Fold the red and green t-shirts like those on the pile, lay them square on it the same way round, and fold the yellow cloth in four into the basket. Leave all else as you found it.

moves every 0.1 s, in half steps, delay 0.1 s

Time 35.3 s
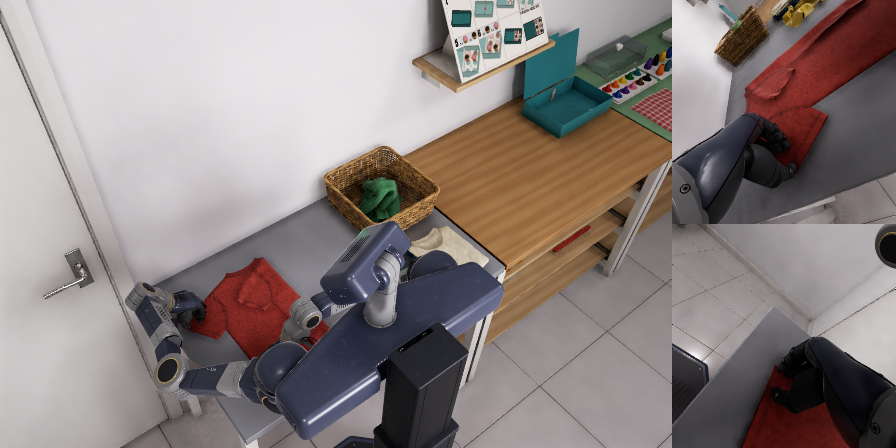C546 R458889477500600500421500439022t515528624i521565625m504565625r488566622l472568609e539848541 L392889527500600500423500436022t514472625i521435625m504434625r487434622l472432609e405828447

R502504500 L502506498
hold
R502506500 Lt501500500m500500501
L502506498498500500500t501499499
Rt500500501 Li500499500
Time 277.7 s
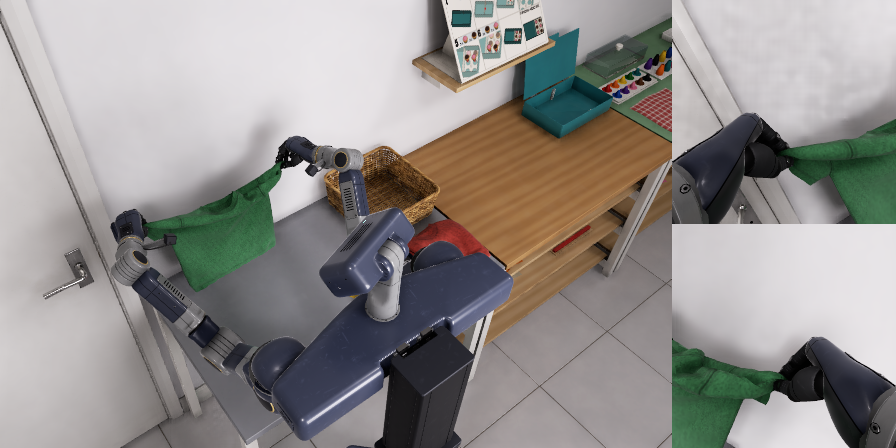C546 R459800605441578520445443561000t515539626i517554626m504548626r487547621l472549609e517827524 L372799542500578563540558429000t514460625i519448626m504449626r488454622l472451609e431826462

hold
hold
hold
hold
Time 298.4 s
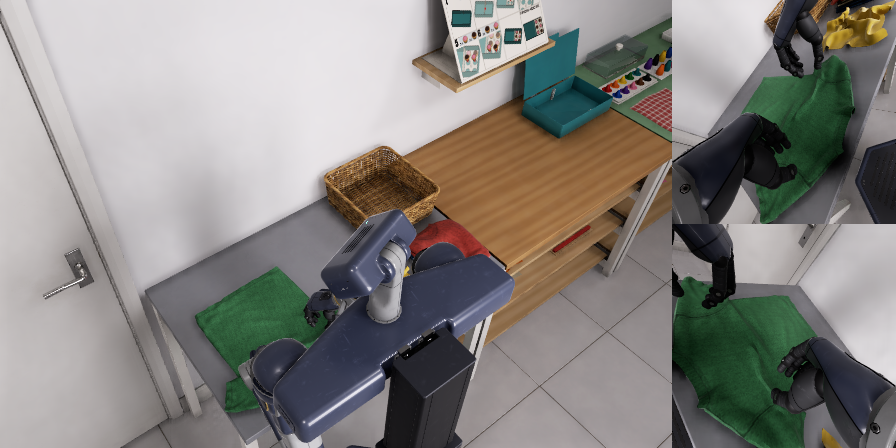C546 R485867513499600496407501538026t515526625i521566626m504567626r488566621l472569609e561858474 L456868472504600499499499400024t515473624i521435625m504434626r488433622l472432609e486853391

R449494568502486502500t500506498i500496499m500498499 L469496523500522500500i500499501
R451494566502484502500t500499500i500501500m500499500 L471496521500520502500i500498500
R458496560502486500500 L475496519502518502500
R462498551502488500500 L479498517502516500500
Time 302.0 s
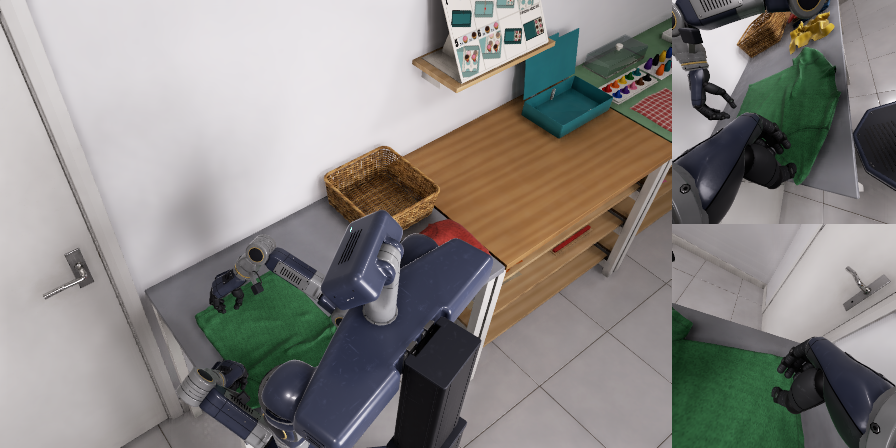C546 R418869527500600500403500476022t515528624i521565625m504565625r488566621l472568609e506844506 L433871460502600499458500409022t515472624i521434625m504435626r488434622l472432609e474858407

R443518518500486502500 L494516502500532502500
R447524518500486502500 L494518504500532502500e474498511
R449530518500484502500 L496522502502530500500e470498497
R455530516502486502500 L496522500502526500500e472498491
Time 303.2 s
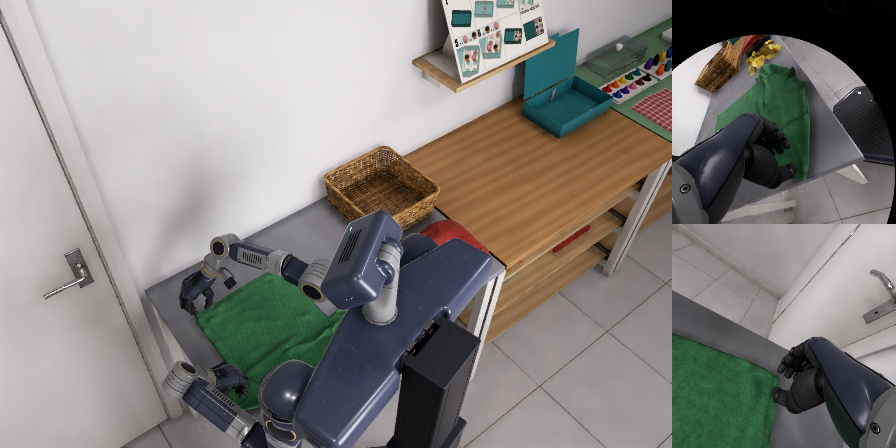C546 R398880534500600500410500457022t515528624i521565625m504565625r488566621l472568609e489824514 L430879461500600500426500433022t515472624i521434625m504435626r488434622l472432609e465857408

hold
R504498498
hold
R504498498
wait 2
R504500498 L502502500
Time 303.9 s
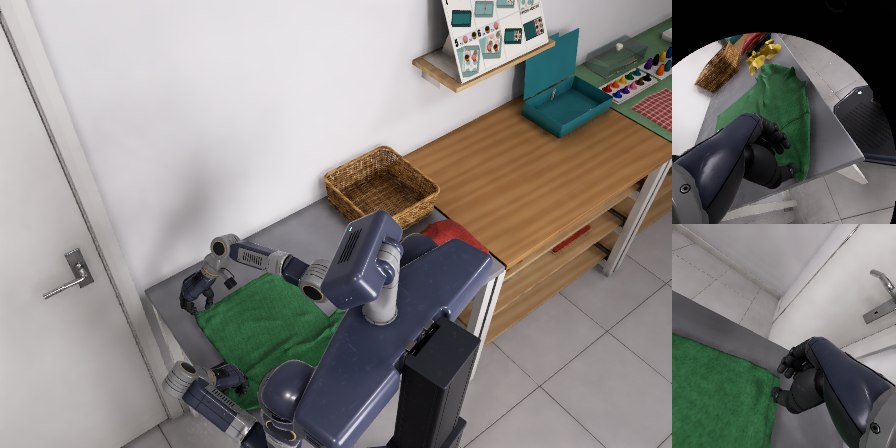C546 R398880534500600500410500457022t515528624i521565625m504565625r488566621l472568609e489824514 L430879461500600500426500433022t515472624i521434625m504435626r488434622l472432609e465857408

R504504498 L500506500
R502510498500502502500 L500512500502502500500
R502512498500504502500 L500514500
R504512496500504502500 L500514500502500498500
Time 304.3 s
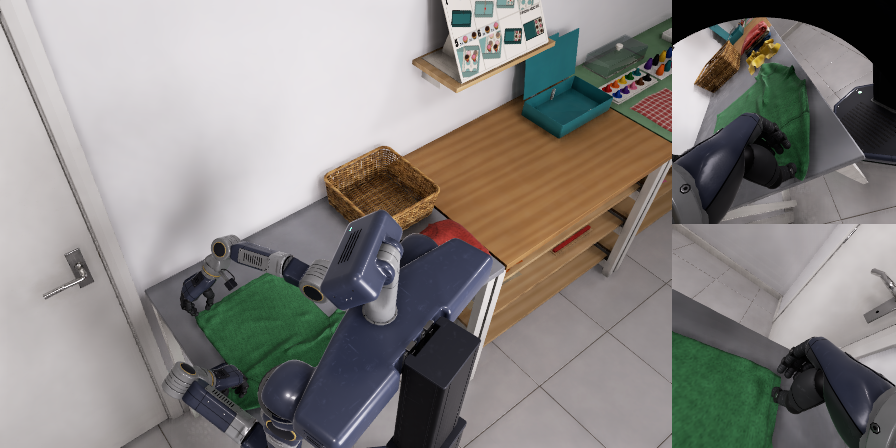C546 R398882534499600500409499458022t515528624i521565625m504565625r488566621l472568609e489825514 L429881461501600501425501434022t515472624i521434625m504435626r488434622l472432609e465857407

R504512496500504502500 L500516500
R504514498500504502500 L500516500
R502512498 L500516500502500500500
R502514498498502502500 L500514500
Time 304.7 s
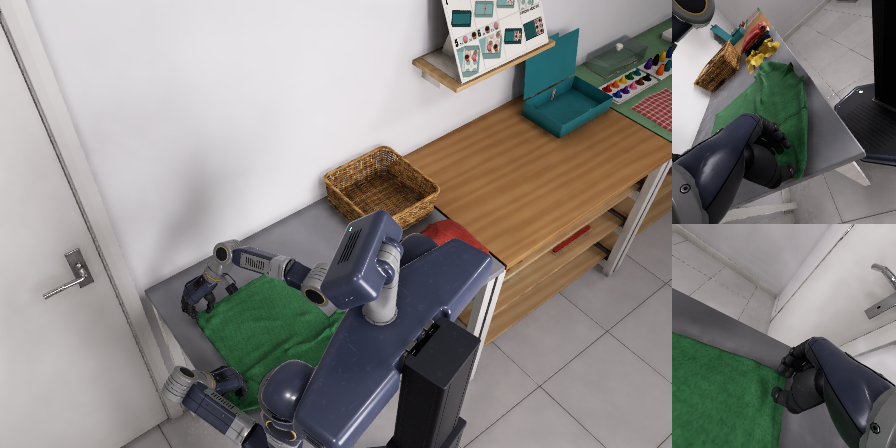C546 R398885533498600500408498461022t515528624i521565625m504565625r488566621l472568609e490827513 L429885461502600501425502434022t515472624i521434625m504435626r488434622l472432609e466858407

R502512498498504504500 L500514500
R504510498 L500512500
R504506498 L500508500502500498500
R502502498500502500500
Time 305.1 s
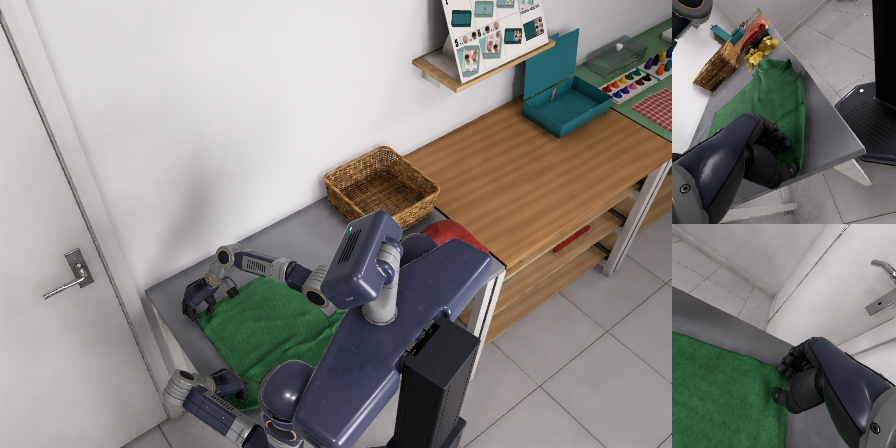C546 R398888533497600499407497462022t515528624i521565625m504565625r488566621l472568609e491828512 L429888461502600502425503434022t515472624i521434625m504435626r488434622l472432609e467858407

R502500498 L500500500500500500500
hold
hold
hold
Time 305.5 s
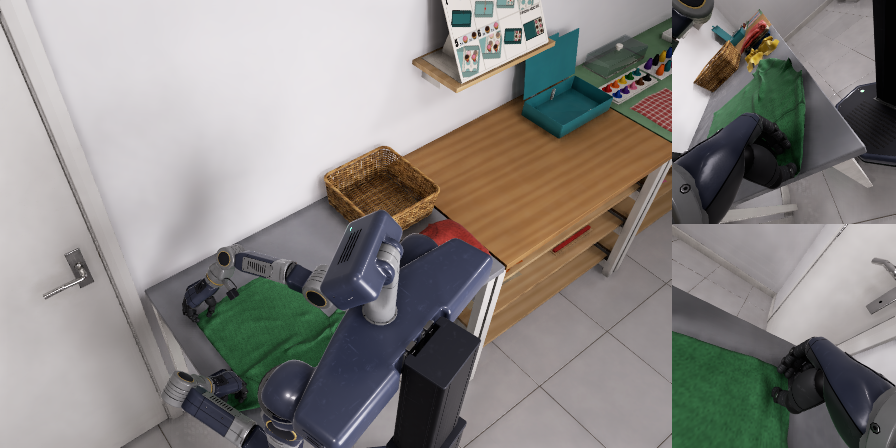C546 R398888533497600499407497463022t515528624i521565625m504565625r488566621l472568609e491828512 L428888461503600503425504434022t515472624i521434625m504435626r488434622l472432609e466858407

hold
L504498498
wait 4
R502502498 L502502500
R502506498 L502504500
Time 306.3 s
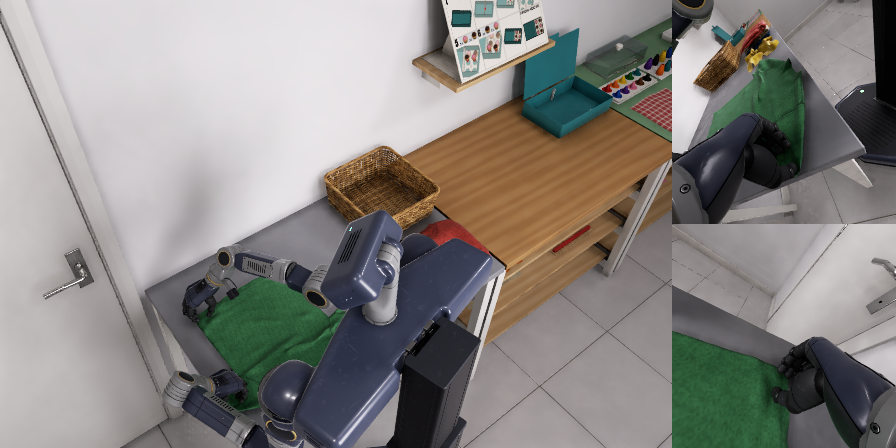C546 R398888533497600499407497463022t515528624i521565625m504565625r488566621l472568609e491828512 L429888461503600503425504434022t515472624i521434625m504435626r488434622l472432609e467858407

R504506498
hold
R504506500 L500504500
hold
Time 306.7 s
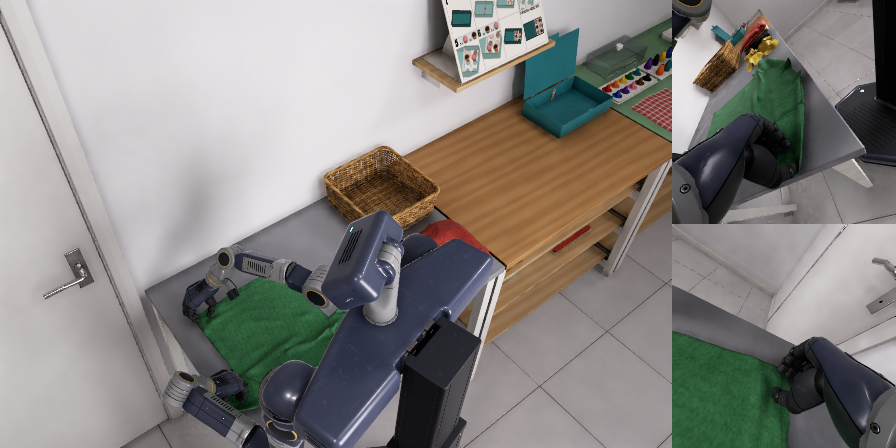C546 R398889533497600499407497463022t515528624i521565625m504565625r488566621l472568609e491828512 L429889461502600503425503434022t515472624i521434625m504435626r488434622l472432609e467858407

R504508498t500500501
L502504500
Lt500501500
hold
R504508498
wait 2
Rt500506499i500496500m500495500r500495500l500495500 L502506500t500496500i500504500m500506499r500506500l500505500
R508508500 L504504502
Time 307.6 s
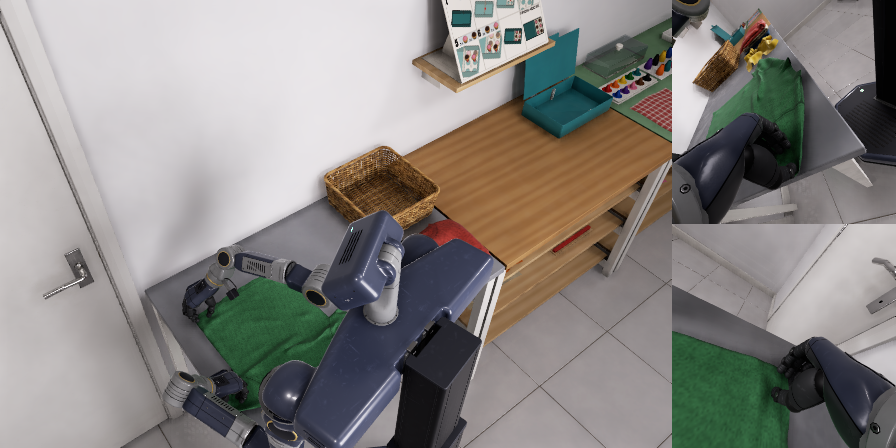C546 R398889533497600499407497463020t515529625i521564625m504564625r488565622l472567609e490828512 L429889461502600502425503434020t515471624i521435625m504436625r487435622l472434609e467858407

R510506500t500506500i500496500m500495500r500495500l501495500 L506504502t500496500i500504500m500505500r500506500l500506500
R510506500i500496500m500495500r500495500l501495500 L508504504t500496500i500504500m500504500r500506500l500506500
R508506500t500503500i500496500m500495500r500495500l500495500 Li500504500m500504500r500506500l500506500
R510506500t500504500i500496500m500495500r500495500l500495500 L506504502t500496500i500504500m500505500r500506499l501506500
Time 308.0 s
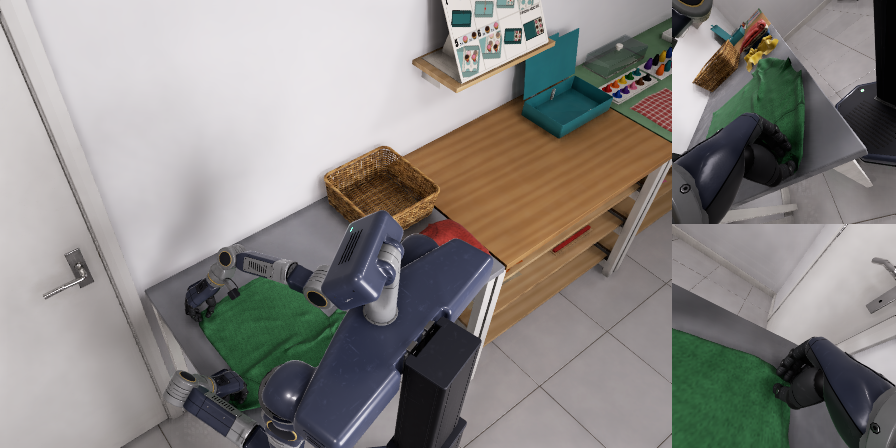C546 R399889533497600499407497463007t515535624i521559625m504557625r488558622l473560609e492829512 L430889462502600502425503434010t515466624i521441625m504443625r487444622l472442609e467858407

R510506500t500504500i500495500m500495500r500495500l500495500 L508504504t500496500i500504500m500504500r500506499l501506500
R510506500t500504500i500495500m500495500r500495500l500495500 L508504504t500496500i500505500m500505500r500506500l500506500
R508506500t500504500i500495500m500495500r500495500l500495500 L506504502t500496500i500505500m500505500l500506500
Rt500505500i500494500m500494500r500495500l500495500 Lt501496500i500505500m500505500r500504500
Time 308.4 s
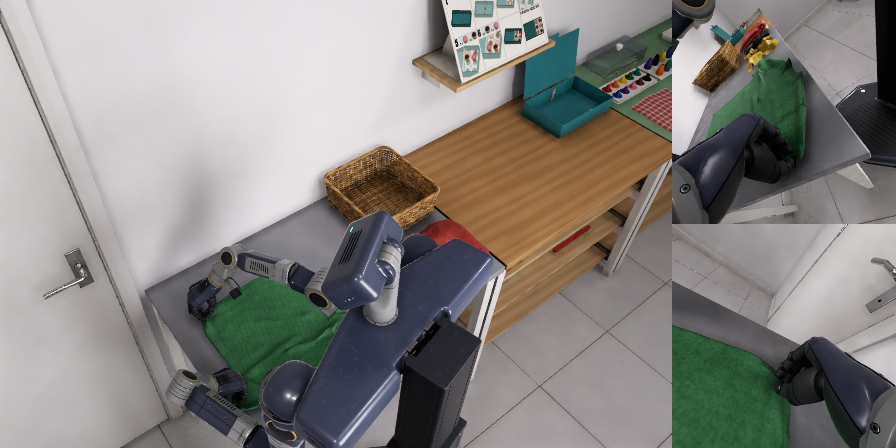C546 R400889534496600499407496463000t515539625i521555626m504553626r488552622l472554609e493830512 L430889463502600503425503434001t514463624i521445625m504448625r487450622l472448610e467858407

Rt500506500i500493499m500494499r500495500l500495500 Lt501495500i500505500m500505500
Rt500504499i500495499m501497499 Lt501494500i500506499
Rt501514495i499492497m501495497 L502504500t501494498i500503499m501503499
R506508500t502522492i499488495m501492496 Lt502484494i499507497m501506497
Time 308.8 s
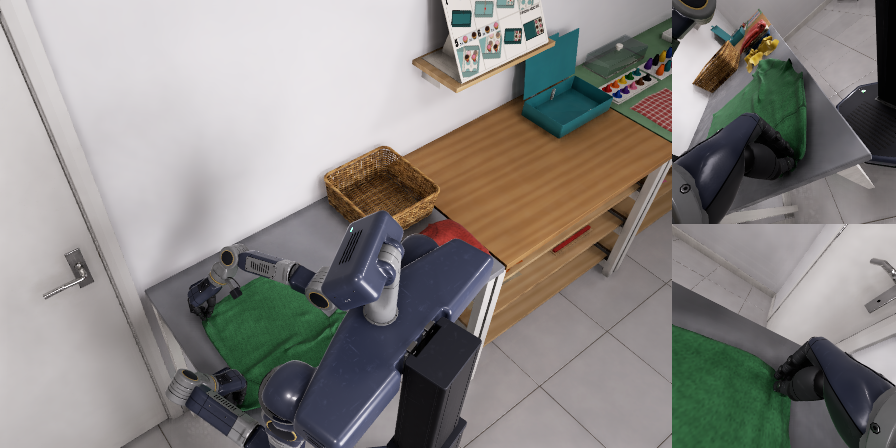C546 R400888534496600499407496463000t515538626i521553626m504551627r488547622l472549609e493830512 L430889463502600503425503434000t514462626i521451625m503451626r487453622l472451610e467858407

Rt503527489i498485494m501491496 Lt503476491i499510496m501508496
R506506498 L502502498t503474490i499509496m501509496
Ri499484494
hold
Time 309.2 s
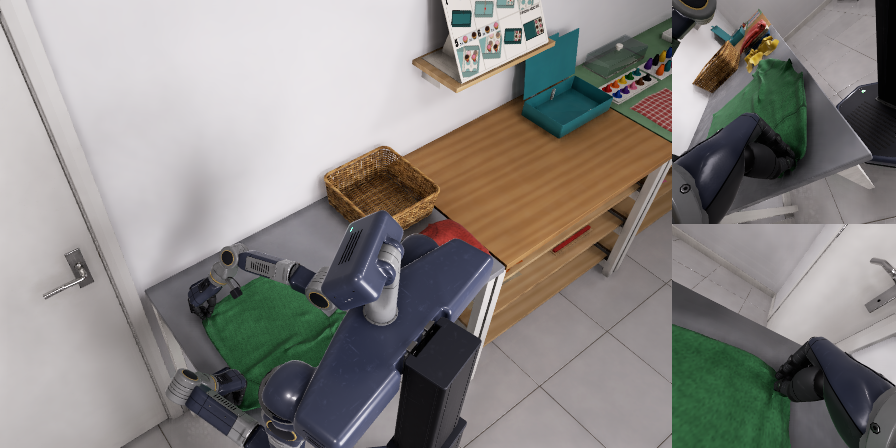C546 R400888534496600499407496463000t515539625i519553626m504550626r488547622l472549609e493830512 L430889463502600503425503434000t515460625i521454624m505450626r487453622l472451610e467858407

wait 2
R504506498
hold
R506504498 L504500500500500500500
R506502500498500502500 L506496500502500502500
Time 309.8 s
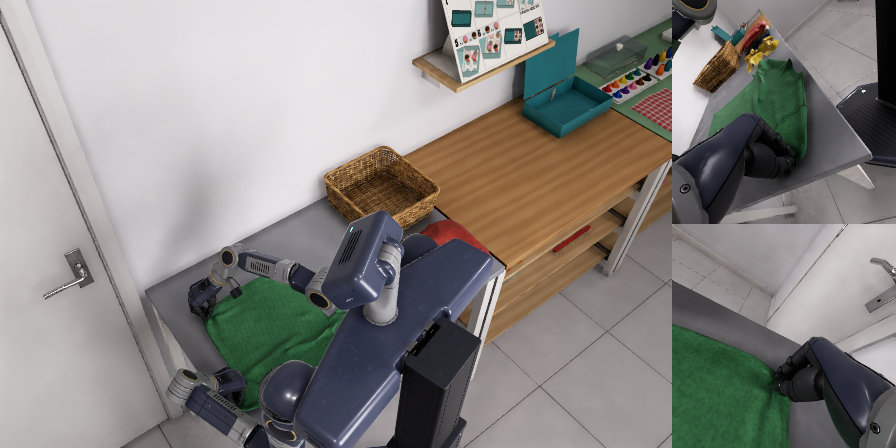C546 R400888534496600499407496463000t515539625i522552626m504550627r488547622l472549609e493831512 L431888463502600503425503434000t515460625i521453624m505450627r487453622l472451610e467858407

R508498502496500506500 L510488502504500508500
R512492502494500508500 L514476507504500512500
R514488507492500510500 L520468511505500514500
R514484509490500512500m500491495 L524464513505498516500
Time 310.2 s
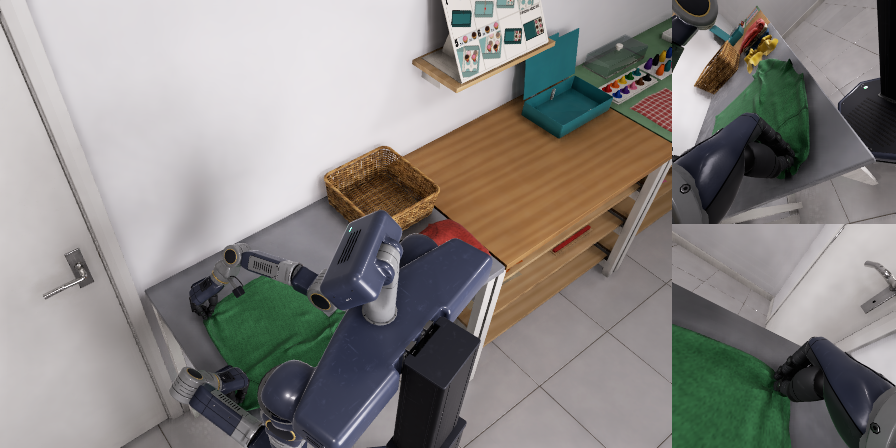C546 R401887534492600495407491463000t515539625i522552626m504550627r488547622l472549609e495833512 L432885464496600505425500434000t515459625i522452625m505450627r487453622l472451610e471858405

R516484509489500514500 L527466515503498514500
R516484509489500514500 L529466519504500512500
R516486511492500512500 L531468521502500512500
R516488511492500510500 L533472521502498510500
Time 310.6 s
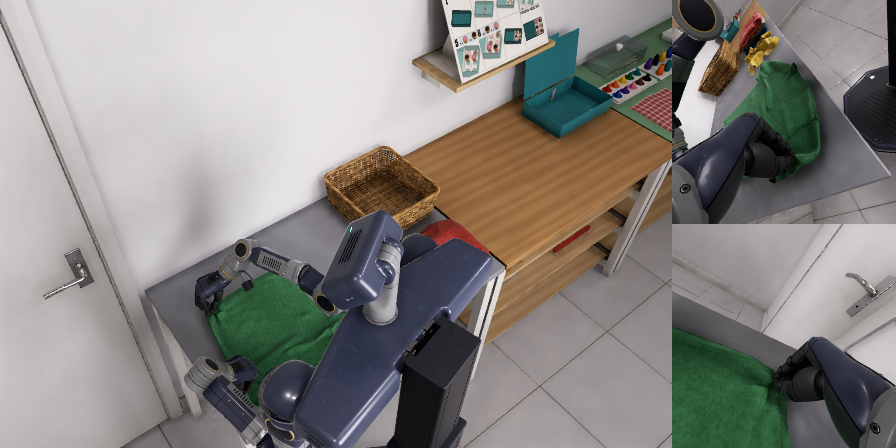C546 R404884536483598487409479465000t515540625i522551626m503549626r488547622l472549609e499836512 L438877468485599508426494433000t515459625i522452625m505450627r487453622l472451610e473858404

R516488511492500510500 L533474521502498508500
R516490509494500510500 L535476523500500508500
R516492509494500510500 L535482525500500508500
R516496511492500510500 L537490527498498508500
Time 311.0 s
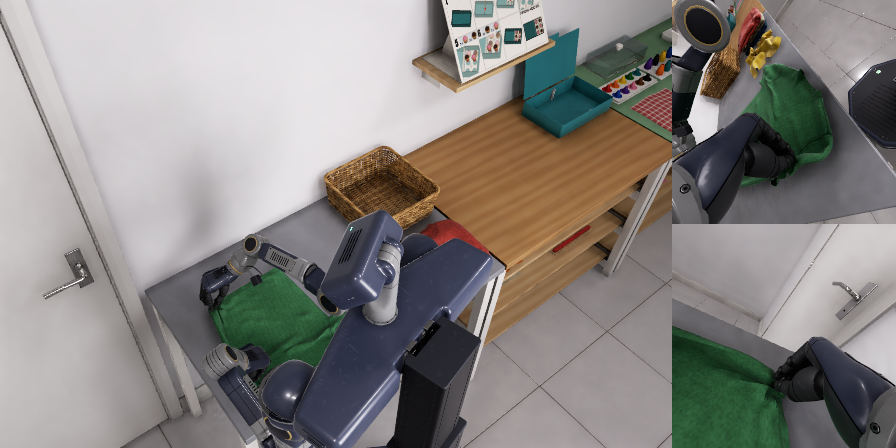C546 R406882538475595483411471466000t514540625i522551626m503549626r488547622l472549609e502838513 L445872473478597508427489433000t515459625i522452625m505449627r487453622l472451610e473858404

R518498511492500510500 L539496528498498506500
R516500511494500510500 L539500528498498506500
R514500509494500508500 L539504528496498506500
R516500509494500508500 L539506528496498506500
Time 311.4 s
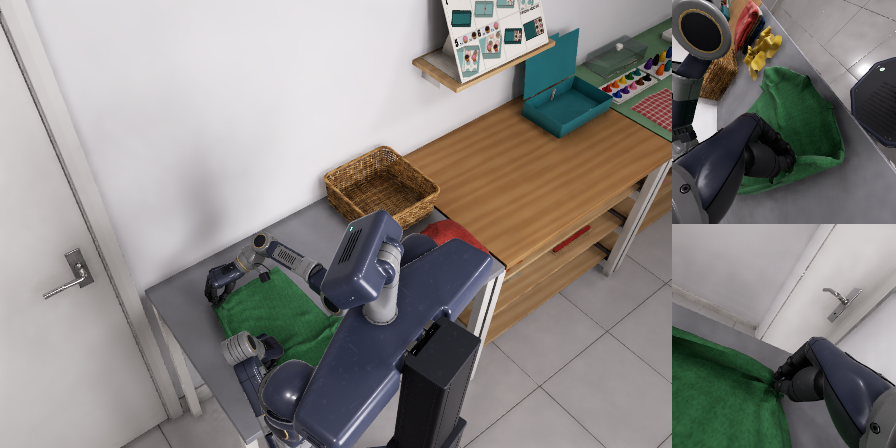C546 R409882541469592477413462468000t514540625i522551626m503549626r488547622l472549609e504839513 L452872480473596505429484432000t515459625i522452625m505449627r487453622l472451610e472858405

R516500509494500508500 L537506527498500504500
R514502507494500508500 L537508527498500504500
R512502506494500508500 L539508528498498504500
R514502509494500508500 L539510526498498504500
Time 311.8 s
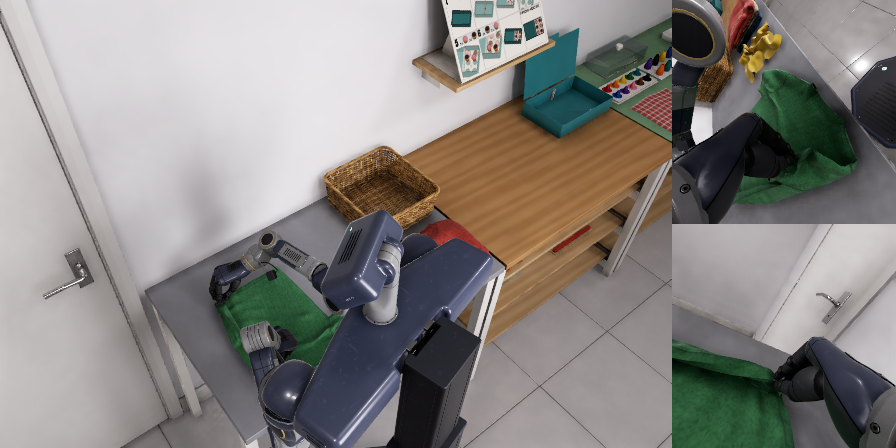C546 R412882543463589473416456470000t514540625i522551626m503549626r488547622l472549609e505840514 L460873486470595502430480432000t515459625i522452625m505449627r487453622l472451610e470858407

R512502506496500508500 L537512525496500504500
R512502506496500506500 L537512527496500504500
R512502506496500506500 L537514525496500502500
R510502506496500506500 L535516525496500500500
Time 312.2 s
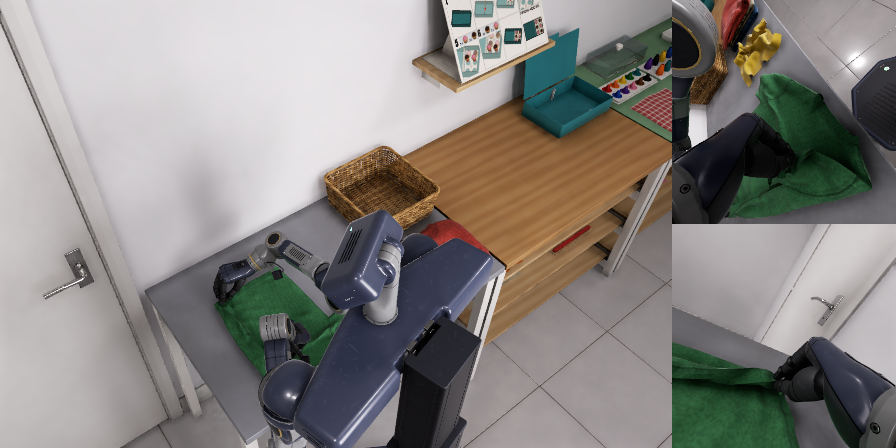C546 R414883545459586469418450472000t514540625i522551626m503549626r488547622l472549609e506840515 L468876492467594499431475432000t515459625i522452625m505449627r487453622l472451610e468857412

R510506502496500504500 L533518525494500498500
R510504504496500504500 L531520523492498498500
R510504504498500504500 L531522521492500498500
R508504502498500504500 L527520519492500498500
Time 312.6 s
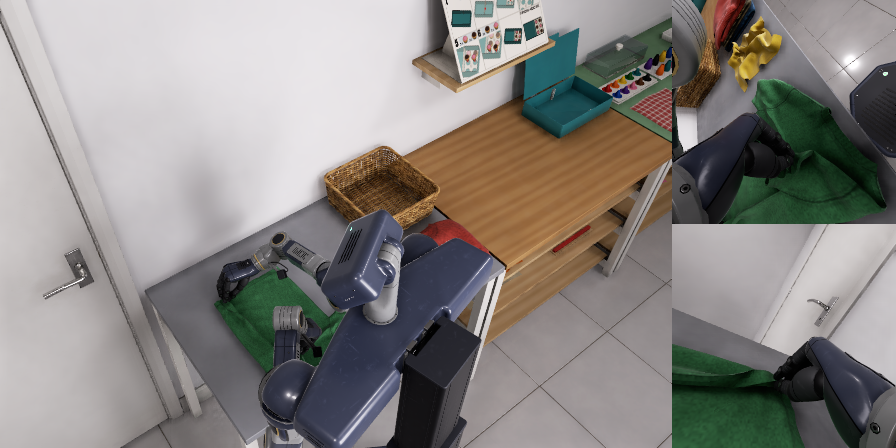C546 R416884546456583467420447473000t514540625i522551626m503549626r488547622l472549609e506839517 L475880497468595493431472433000t515459625i522452625m505449627r487453622l472451610e465856418

R506504500 L519516515494500498500
L514510509
R502498498 L508504504500500498500
hold
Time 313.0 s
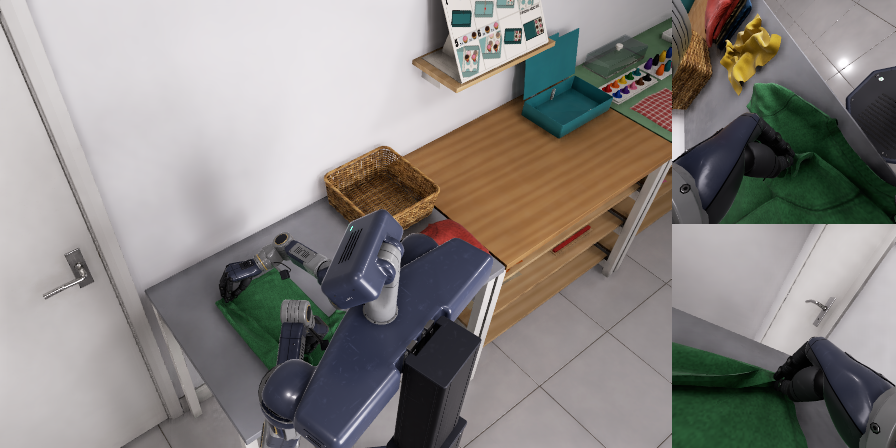C546 R417885547455582466421445474000t514540625i522551626m503549626r488547622l472549609e506839517 L479884501469595490431470434000t515459625i522452625m505449627r487453622l472451610e464855421

hold
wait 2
R500498498
R498498496 L500500496
hold
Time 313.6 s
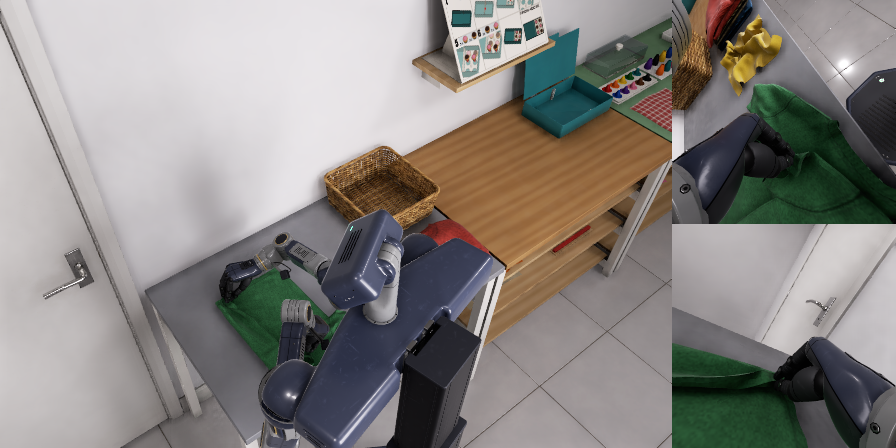C546 R417885547455582466420445474000t514540625i522551626m503549626r488547622l472549609e506839517 L479884501470595490431471434000t515459625i522452625m505449627r487453622l472451610e465855421

hold
hold
Rt503522491i498489495m502494496r500502500l500502500 Lt502481492i498508496m500508495r500498500l499498500
R502498498502500496500t502507496i499503500m501504498r499511501l499508501 L500498498500500498500t501495497i500497500m499496498r499489501l499493501
R502498498506500492500t501490499i499513500m501516499r499519500l499519501 L500498498502500494500t500512500i500485501m499486499r499485501l499482501
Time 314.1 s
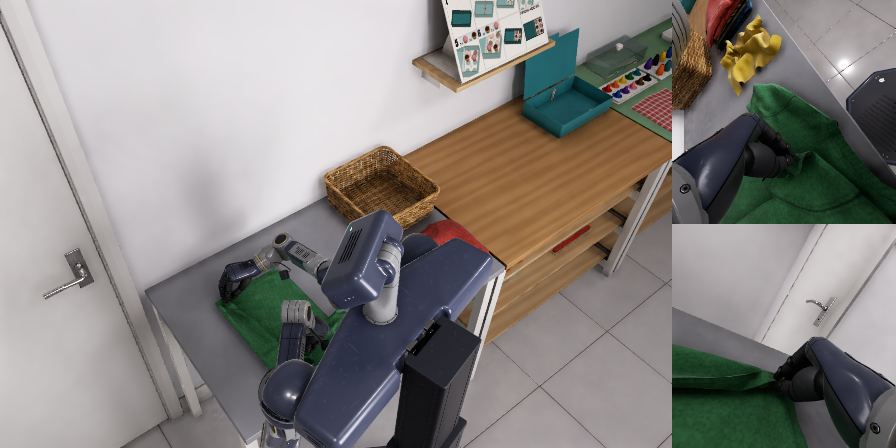C546 R416885546456583466420446473000t515541625i521553626m504552626r487550622l472552610e506839517 L479884500470595490431471434000t515458624i521450625m504448627r487450622l472449610e465855421

R500496498508500490500t500483500i499516500m500520501r500519500l500520500 L500498498504498492500t500519501i500486500m499480501r500484500l500480500
R500496496509500486500t500481501i500516499m500514500l501513499 L500498498504498490500t500518501i500484500m500487499r501490499l501488499
R502498496511500484500t500491500i500507499r501506500l501506499 L500498500504500488500t500508500i500491500r501492499l502494499
R502498498513500484500 L500500500506500488500l501497499
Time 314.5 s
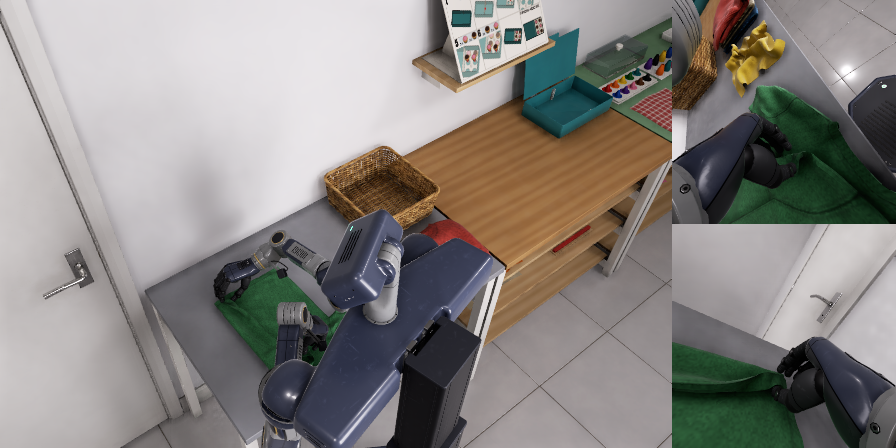C546 R417885547464589472415456470031t515524624i521570625m504569625r487569622l472571609e507840516 L480883501478597492429478433029t515476625i521432625m504431625r487433621l472431610e465856419

R500498498513500482500i500499500 L500500498506498490500
R500496498513500482500 L502498498504498488500
R500496498511500484500 L500498498504500488500
R502498498511500486500 L500500498504500490500
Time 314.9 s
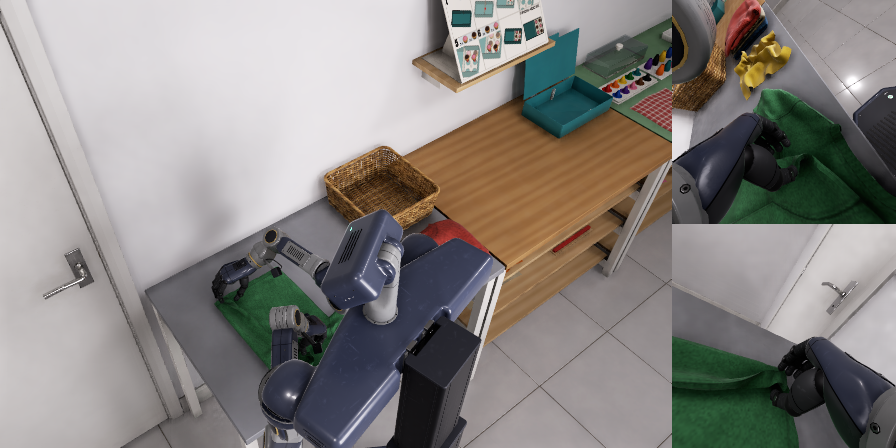C546 R417885547474595480411469467031t515524624i521569625m504570625r488570622l472572609e506840515 L480884501485599496428486432030t515476624i521431626m504431625r488431621l473428609e466856416

R502498498510500488500 L502500498504498492500
R502498498506500490500 L502500498504498494500
L500498498502500496500
R500498498502500498500
